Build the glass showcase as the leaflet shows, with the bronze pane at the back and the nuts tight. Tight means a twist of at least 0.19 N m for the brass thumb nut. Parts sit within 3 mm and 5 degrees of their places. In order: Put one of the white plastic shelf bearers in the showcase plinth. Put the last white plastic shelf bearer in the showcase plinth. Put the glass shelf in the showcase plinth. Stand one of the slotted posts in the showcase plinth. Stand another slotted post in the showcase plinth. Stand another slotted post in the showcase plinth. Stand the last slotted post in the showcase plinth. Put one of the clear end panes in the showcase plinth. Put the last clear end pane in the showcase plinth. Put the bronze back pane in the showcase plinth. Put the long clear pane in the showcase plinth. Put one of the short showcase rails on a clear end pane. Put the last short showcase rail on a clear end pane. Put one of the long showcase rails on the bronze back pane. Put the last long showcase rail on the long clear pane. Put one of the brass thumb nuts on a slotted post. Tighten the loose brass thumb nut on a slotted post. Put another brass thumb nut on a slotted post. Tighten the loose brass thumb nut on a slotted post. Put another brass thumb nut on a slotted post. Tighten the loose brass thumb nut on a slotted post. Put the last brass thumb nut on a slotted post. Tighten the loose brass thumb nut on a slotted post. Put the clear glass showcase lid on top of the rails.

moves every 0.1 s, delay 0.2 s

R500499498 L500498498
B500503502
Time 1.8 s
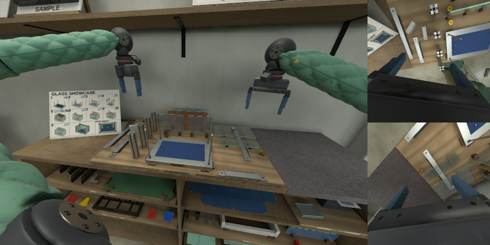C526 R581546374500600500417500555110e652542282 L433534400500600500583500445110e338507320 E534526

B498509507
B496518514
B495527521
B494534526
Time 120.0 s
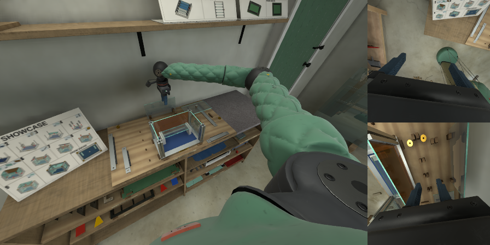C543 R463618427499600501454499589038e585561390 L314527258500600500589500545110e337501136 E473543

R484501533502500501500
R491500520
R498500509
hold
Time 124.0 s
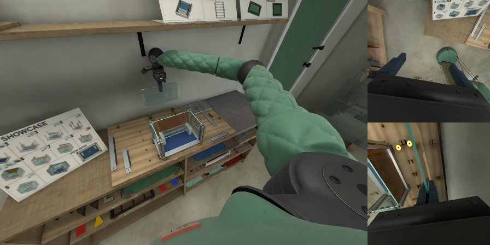C543 R459604437498600504454496589004e578555391 L314528258500600500589500545110e337501136 E473543

R527488448
R526490450498500499500e524496493
R525491451
R525490451
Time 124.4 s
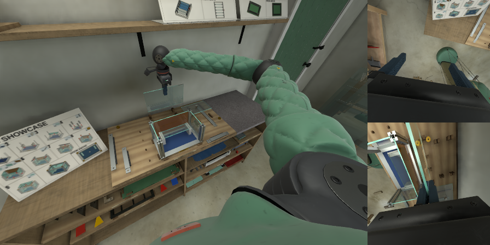C543 R469597415498600503454496589004e592553388 L314527258500600500589500545110e337501136 E473543

R527489449
R528489449499500500500
R528489449e520497490
R527489449e519496490
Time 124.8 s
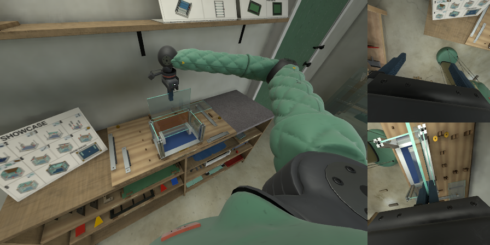C543 R480593394499600502454498589004e605551383 L314527258500600500589500545110e337501136 E473543

R526490449499500500500e521495489
R525494453e517499490
R519510464499500499500e513506494
R512525478e507509497
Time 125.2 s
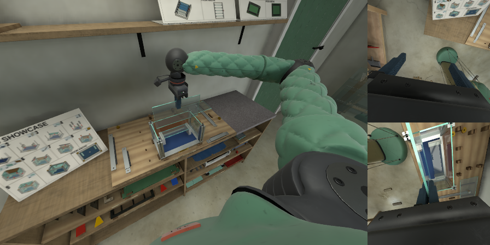C543 R491591372499600501455498589004e616549378 L314527258500600500589500545110e336501137 E473543

R506527490
R503517498499500500500
R502507499
hold
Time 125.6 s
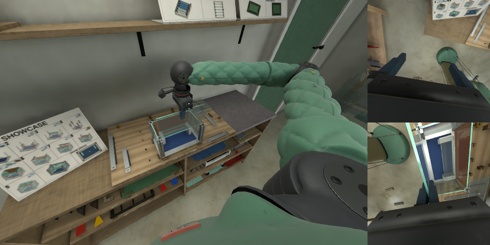C543 R495599365500600501454500589004e620552376 L314527259500600500589500545110e336501137 E473543

hold
hold
hold
R501500500
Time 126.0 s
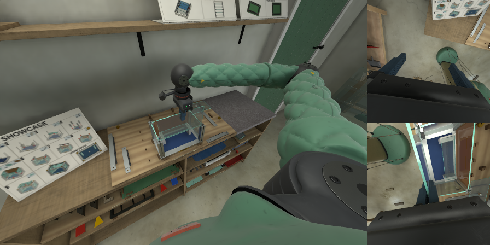C543 R495601364500600500454500589004e621553375 L314527258500600500589500545110e336501137 E473543

R501502500
R501503500
R501502499
R501501499
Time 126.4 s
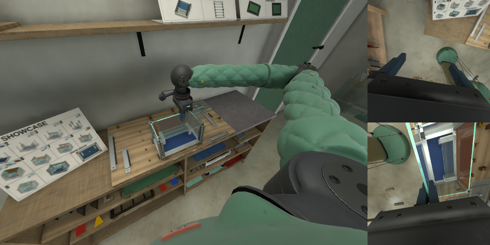C543 R495602364500600500454500589004e621554375 L314527258500600500589500545110e336501137 E473543

R502501499
hold
hold
hold
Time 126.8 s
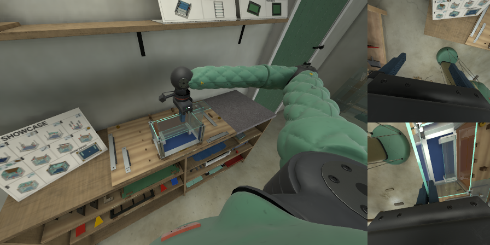C543 R495604364500600500454500589004e621554375 L314527258500600500589500545110e336501137 E473543

R501504500
R501511499
R502516499
R502519499
R501519500
